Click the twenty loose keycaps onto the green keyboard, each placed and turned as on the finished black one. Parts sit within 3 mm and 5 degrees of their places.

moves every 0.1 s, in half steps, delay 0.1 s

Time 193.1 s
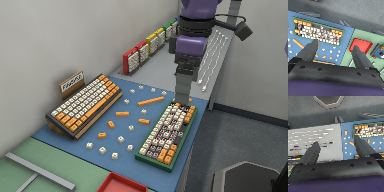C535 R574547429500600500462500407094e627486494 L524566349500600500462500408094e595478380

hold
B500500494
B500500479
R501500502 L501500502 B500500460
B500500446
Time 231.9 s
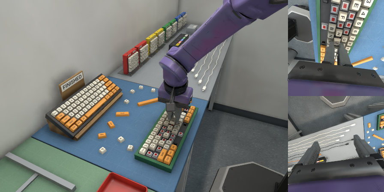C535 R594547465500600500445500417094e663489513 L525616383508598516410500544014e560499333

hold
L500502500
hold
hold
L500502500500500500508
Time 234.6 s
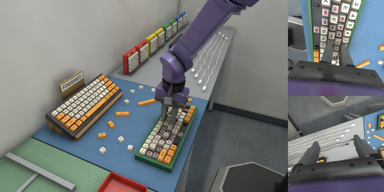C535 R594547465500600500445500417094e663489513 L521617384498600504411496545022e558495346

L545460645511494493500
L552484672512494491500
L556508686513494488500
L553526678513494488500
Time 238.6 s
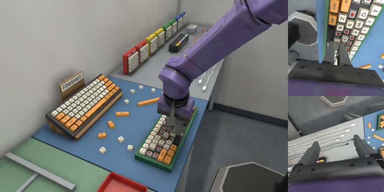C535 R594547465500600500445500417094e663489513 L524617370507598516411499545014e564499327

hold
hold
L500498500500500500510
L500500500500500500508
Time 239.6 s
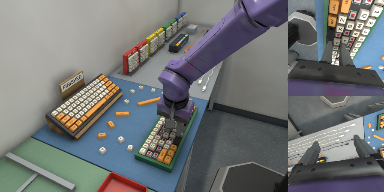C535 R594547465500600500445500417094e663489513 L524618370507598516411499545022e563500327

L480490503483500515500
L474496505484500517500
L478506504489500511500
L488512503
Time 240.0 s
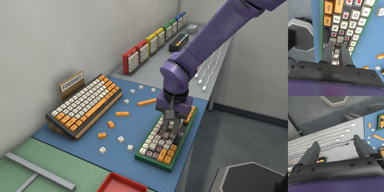C535 R594547465500600500445500417094e663489513 L521616371500600507411497545022e562495336

L496518501
L499522498
L499522498
hold
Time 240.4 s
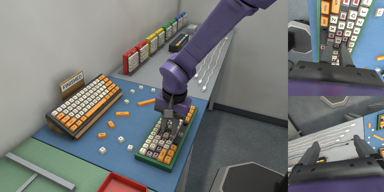C535 R595547465499600500445500417094e663489513 L520618371497600504411496545022e560495340

hold
hold
hold
L498494499502498499500
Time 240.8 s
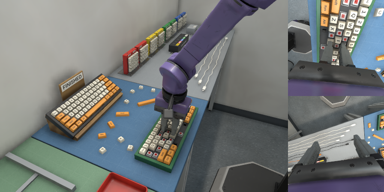C535 R595547465499600500445500417094e663489513 L520618371498600504411496545022e560495340

L491470496502492499500
L459450492504472499500
L422444486508446498500
L374462478512412497500
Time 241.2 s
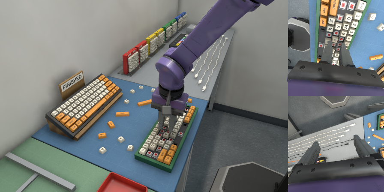C535 R594547465500600500445500417094e663489513 L517614370498600504409496540022e562493339

L337482469514386496500
L310502461515370496500
L307514458516368500500
L335532463513384503500
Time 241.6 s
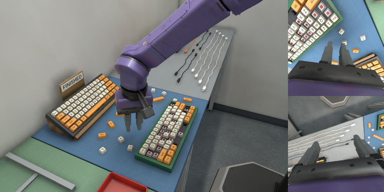C535 R594547465500600500445500417094e663489513 L487610365495599511405499468022e555501341

L374548469510410506500
L425560481505444505500
L462564489
L489550497501492504500
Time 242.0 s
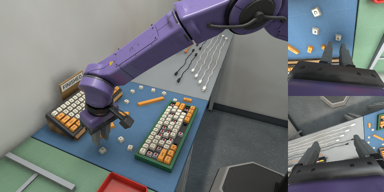C535 R594547465500600500445500417094e663489513 L466618359488599512433501426022e544517348

L498532499
L501512502
hold
hold
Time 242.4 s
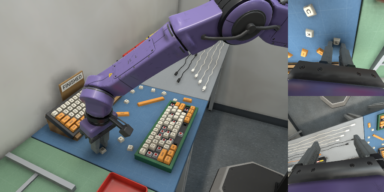C535 R594547465500600500445500417094e663489513 L465623359487598512434500424022e543523349

L500500500
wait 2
L502500499500498500500
L502502499
hold
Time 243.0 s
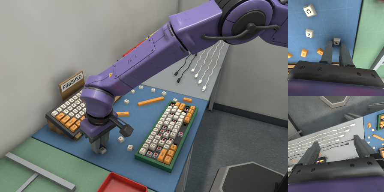C535 R594547465500600500445500417094e663489513 L465623359486598512434500424022e543522349

hold
hold
L500500500500500500489
hold
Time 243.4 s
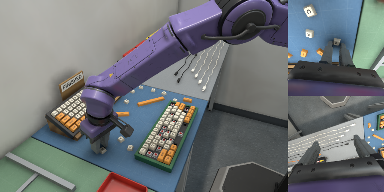C535 R594547465500600500445500417094e663489513 L465624359486598512435500424022e543522349

hold
hold
L502498499
L502494501500498500500
L505486503500496500500
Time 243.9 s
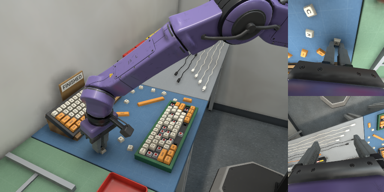C535 R594547465500600500445500417094e663489513 L466624359486598512435500424014e543522349

L513474509500488500500
L523464515500478500500
L534458520500468500500
L542458524499462498500
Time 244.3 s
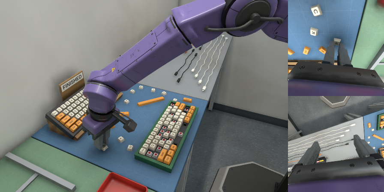C535 R594547465500600500445500417094e663489513 L467620360485598511440500420014e544517350

L544468526499460498500
L545480527499458498500
L546492525500458500500
L546498525500456500500
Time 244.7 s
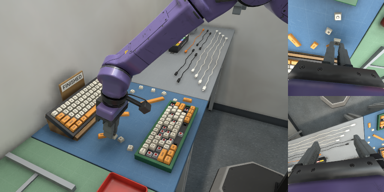C535 R594547465500600500445500417094e663489513 L474614364484598507458500409014e548506355

L546500525500456500500
L546500527501456498500
L546500527502458499500
L548500526500458500500
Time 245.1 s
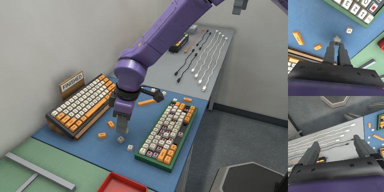C535 R594547465500600500445500417094e663489513 L482614369482598503484500401014e552500365

L548500526500458500500
L548500526499458498500
L548500526499458498500
L548500526500458500500
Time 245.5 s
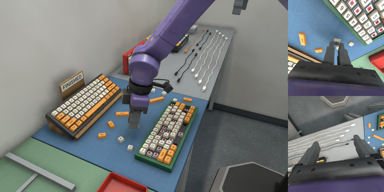C535 R594547465500600500445500417094e663489513 L492614374482598498514500401014e556496375

L548500526500456500500
L550500526502456499500
L550500526502458499500
L550500526500458500500
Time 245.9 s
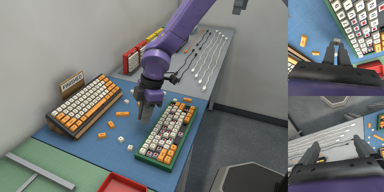C535 R594547465500600500445500417094e663489513 L500614379484598493540500409014e561494385

L550500526499458498500
L551500528499458498500
L551500528499458498500
L551500528500456500500
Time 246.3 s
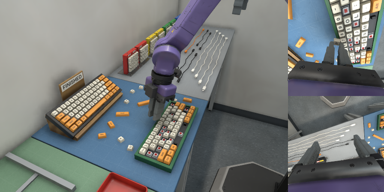C535 R594547465500600500445500417094e663489513 L509614384486598489563500422014e568493394

L550502526500456500500
L550502526502458499500
L546504525502464499500e527498522
L539504521502470499500e517496510
